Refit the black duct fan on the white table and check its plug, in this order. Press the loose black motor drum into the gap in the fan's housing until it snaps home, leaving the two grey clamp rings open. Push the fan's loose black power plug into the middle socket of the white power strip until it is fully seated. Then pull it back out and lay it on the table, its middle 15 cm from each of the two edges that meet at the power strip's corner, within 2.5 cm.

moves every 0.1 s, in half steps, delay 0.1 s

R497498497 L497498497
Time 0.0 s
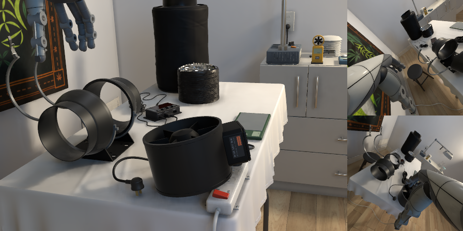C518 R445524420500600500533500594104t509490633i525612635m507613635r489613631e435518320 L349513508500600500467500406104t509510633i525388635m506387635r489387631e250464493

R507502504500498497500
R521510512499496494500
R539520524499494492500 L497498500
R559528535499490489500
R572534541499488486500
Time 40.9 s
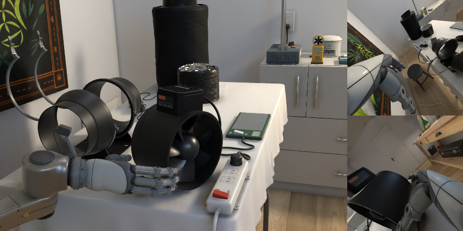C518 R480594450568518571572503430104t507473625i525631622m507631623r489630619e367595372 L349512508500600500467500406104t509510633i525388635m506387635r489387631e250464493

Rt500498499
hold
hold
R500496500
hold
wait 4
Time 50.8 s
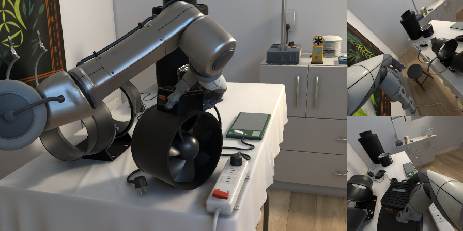C518 R499562465444569546572514567076t511503634i524596635m506597635r489597631e431543390 L349513508500600500467500406104t509510633i525388635m506387635r489387631e250464493

R508466522495524516500t504548492
R508458522495526516500t504548492
R508452519493528518500t504548492i499470496
R504456521493528518500t504548492
R501464524492526519500t504548492
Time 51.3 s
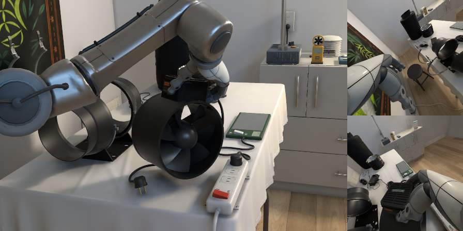C518 R502556472445564554582530548076t511503634i525596636m506597635r489597631e431538396 L349513508500600500467500406104t509510633i525388635m506387635r489387631e250464493

R494472529494526521500t504548492
R490472531494526521500t504548492
R488476531494526521500t504547492
R489472530494526521500t504547491
R489474530492526519500t504547491
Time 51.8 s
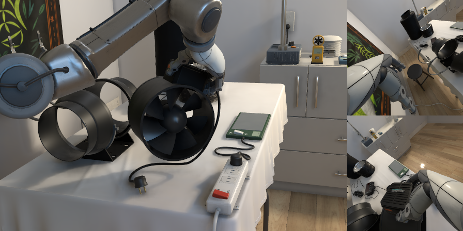C518 R502551481448558563584548525076t511504634i525596636m506597635r489597631e429534404 L349513509500600500467500406104t509510633i525388635m506387635r489387631e250464493

R489474530492528519500t504547492i498470496
R488474531494528521500t504547492
R486474530494526521500t504547492
R487474528494526521500t504547491
R487474528495526522500t504547491
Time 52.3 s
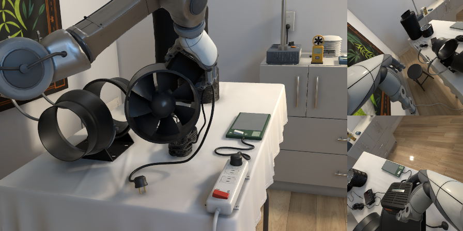C518 R501547491456555571578563500076t511504634i525596636m506597636r489598631e426528413 L349513509500600500467500406104t509510633i525388635m506387635r489387631e250464493

R487474528495524522500t504547491
R487476525495522519500t503546492
R489478517496518515500t503546492
R491482508498512512500t503546492
R493484499t503546492
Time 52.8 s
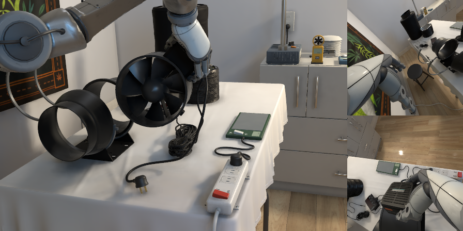C518 R500544499463553576566573482076t511505634i525597635m507598636r489598631e425518420 L349513509500600500467500406104t509510633i525388635m506387635r489387631e250464493

R492488494t503546492
Rt503546492
Rt503546492
Rt503546492
R488488496503500505500t503546492
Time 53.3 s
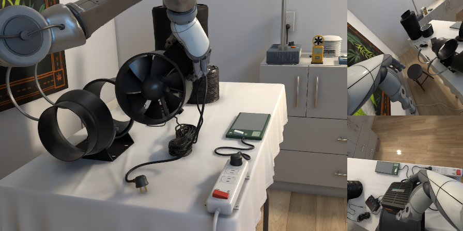C518 R500544499464553577565573481076t511505634i525597635m507598636r489598631e425518420 L349513508500600500467500406104t509510633i525388635m506387635r489387631e250464493

R478486495508504509500t503546492
R471486494510506510500t503546492
R471488497507504511500t503546492m499481497
R473488501504502508500t503545492
R476488501503502505500t503545492
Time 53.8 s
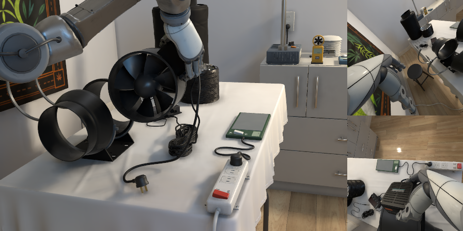C518 R495543500464549580561577481076t511505634i525597635m506598635r489599631e422525420 L349513508500600500467500406104t509510633i525388635m506387635r489387631e250464493

R479490501t504547491i498468496r499493500
R483490502t504547491
R485488503t504547491
R485488506t504547491
R481488505503500505500t504547491
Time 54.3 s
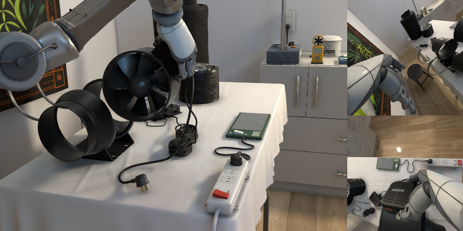C518 R491543502465548580561577481076t511505634i525597635m506598635r489599631e420528421 L349513508500600500467500406104t509510633i525388635m506387635r489387631e250464493

R476488501503502505500t504547491
R472490493505504507500t504547491
R467490486506508508500t504547491
R461496484510510510500t504547491
R460502486513508516500t504547491
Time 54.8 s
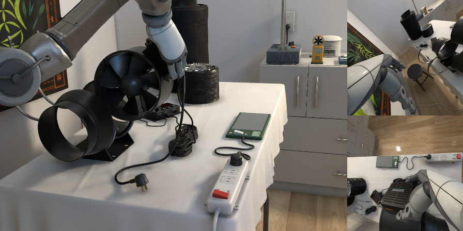C518 R485543502468544584558579480076t511505634i525597635m506598635r489599631e415538421 L349513508500600500467500406104t509510633i525388635m506387635r489387631e250464493

R458510489514508521500t504547491
R456518490516508528500t504547491
R455524495516506531500t504547491
R456530500516502534500t504547491
R458534504515500535500t504547491
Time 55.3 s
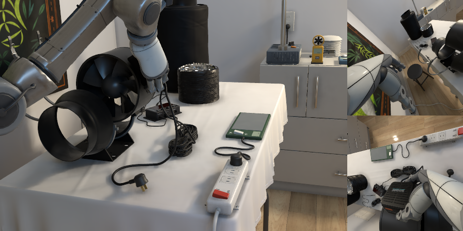C518 R474550501466527590539591487076t511505634i526597635m507598635r489599631e407549422 L349513508500600500467500406104t509510633i525388635m506387635r489387631e250464493

R462540505513500534500t504547491e486518499
R467544506512500533500t504547491
R469546506512500530500t504546491
R471546504511500527500t504546491
R473548504510500526500t504546491
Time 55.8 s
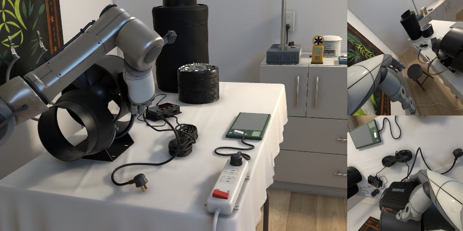C518 R466564504462510592515599495076t511506634i526598635m507599635r489600631e401555421 L349513508500600500467500406104t509510633i525388635m506387635r489387631e250464493

R476546504510498526500t504546491
R480544502510500526500t504546491
R482540500509500523500t504546491
R484536500508500519500t504546491
R487530500506500515500t504546491m499480498
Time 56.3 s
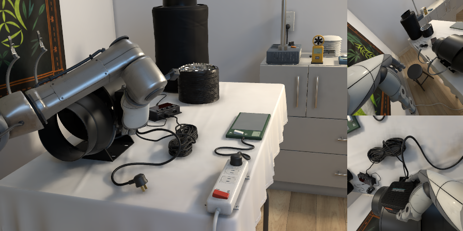C518 R461577505461498592498600501076t511506634i526598635m507599635r489600631e400558420 L349513508500600500467500406104t509510633i525388635m506387635r489387631e250464493

R488524498t504546491
R490520497t504546491
R493516496t504546491
R495512496t504546491
R498510496t504546491
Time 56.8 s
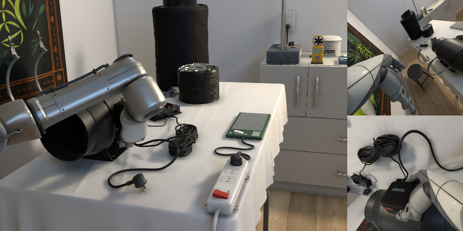C518 R460585505461497592496600502076t511506634i526598635m507599635r489600631e399559419 L349513508500600500467500406104t509510633i525388635m506387635r489387631e250464493

R495510496t504546491
R495516496t504547491
R498520496t504547491
Rt504549491m499482498r500493500
Rt504550491r500493500
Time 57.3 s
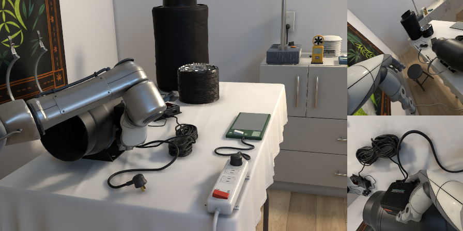C518 R460586506461496592496600502076t511503634i526595635m507596635r489597631e400559419 L349512508500600500467500406104t509510633i525388635m506387635r489387631e250464493

Rt504550491
Rt504550491
R497512495t504550491
R497506495t504550491
R498498493t504550491
R498492493t504550491
R498488493t504549491
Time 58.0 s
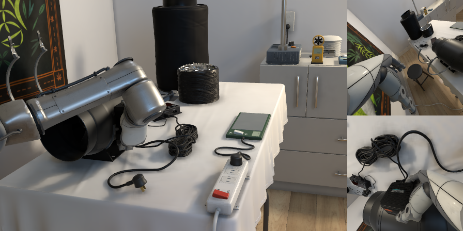C518 R460586506461497592496600502076t511503634i526595635m507596635r489597631e400559419 L349513509500600500467500406104t509510633i525388635m506387635r489387631e250464493

R498486493t504549491
Rt504548491r499493500
Rt504548491i497468496m499481497
Rt504547491
R498494493502500501500t502529497i498480499m499488499r500495501
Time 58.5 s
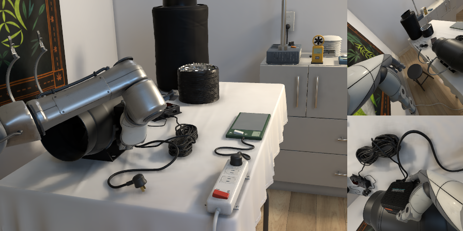C518 R460586506461497592496600502076t511505634i526597635m507598635r490599631e399560419 L349513509500600500467500406104t509510633i525388635m506387635r489387631e250464493

R499494492t500505500i500496500m500497500r500499500
R500494490t500499500i501500500m500500501r500501500
R502494488i500499500m500500501
R501496486t500499500i500499500m500499500
R504498480t500498500i499499501m500499500r500499500
